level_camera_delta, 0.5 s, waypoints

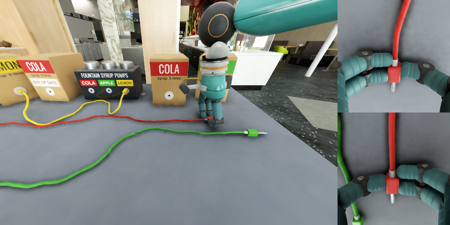R 123 211 288, 12 99 1, -6 -1 100, 9, tips 0 -15 129, 12 11 130, -12 11 130. L -596 212 248, -11 99 -2, 36 2 -93, 7, tips 0 14 129, 12 -9 129, -12 -12 130. Base. Head 0 32. Camera 959, 0 53 85, 100 0 0

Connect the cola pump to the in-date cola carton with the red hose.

R485460500499476501491t500518487i500484491m500485491 L530450510500531499493t500481488i500513492m500518490 B500500500
